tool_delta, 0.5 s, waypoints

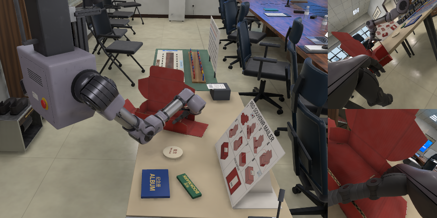R 142 854 1434, -10 99 12, 9 -11 99, 96, tips 95 -25 79, 25 100 125, 5 154 102, -20 144 97, -44 122 85. L -313 845 1603, 22 97 -10, -90 24 36, 61, tips 15 -10 125, 24 -88 126, 5 -84 126, -14 -84 122, -37 -88 109. Base. Camera 1664, 1 47 88, 100 -1 0

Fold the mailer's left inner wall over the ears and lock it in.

R500499503500499500500t499500503i500500500m500498502r500500500l500500500 L500440494505500500483t500488499i500510499m500506499r500503500l501506500 B500500500
